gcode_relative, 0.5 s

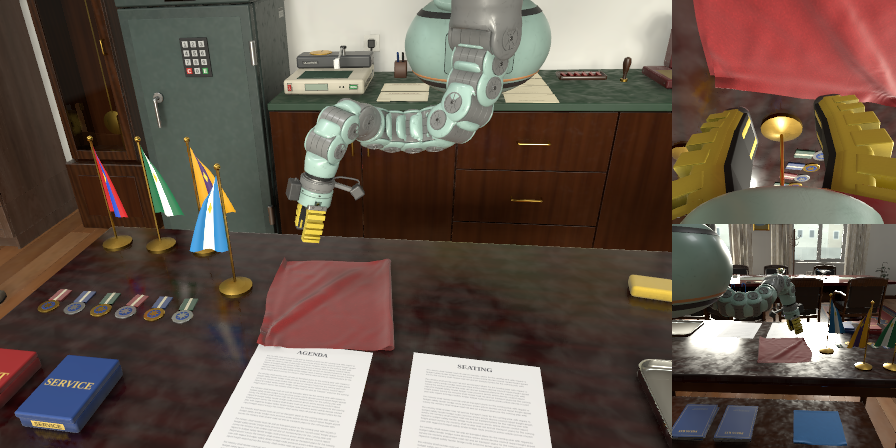R 435 -339 127, 9 -25 -96, 91 42 -3, 40. Camera 1371 -83 631, -87 -18 -45, -18 98 -5

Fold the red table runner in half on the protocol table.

G91 G1 X-30.4 Y-33.3 Z-36.4 A6.1 B5.1 C34.9 S35.5
